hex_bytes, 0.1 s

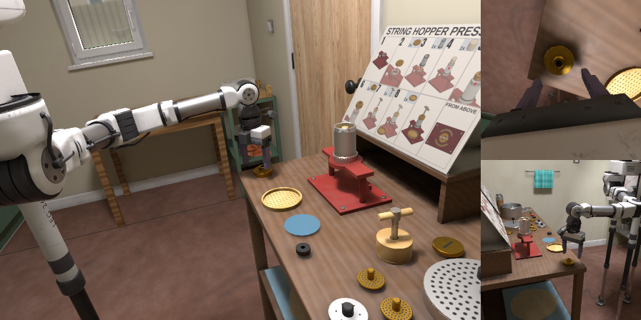R -12 416 918, 0 100 0, 74 0 -67, 76. Base. Camera 467, -6 40 92, 99 15 0

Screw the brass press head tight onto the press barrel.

84F80887B8008008004E1800800800
